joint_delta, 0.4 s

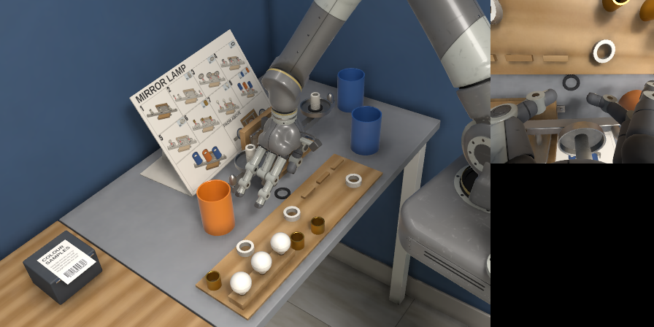R joints 7 36 18 116 -22 32 -85, 545 84 58, 4 7 -100, -12 99 6, 50, tips 0 -39 164, 30 125 157, 0 35 162, -30 125 157. Torso joints 814. Base. Camera -240 796 948, 62 -48 -62, -66 -74 -9

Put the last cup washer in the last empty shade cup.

R510508505508507471502499t500501495i500500499m500501500r500500500 B500500500
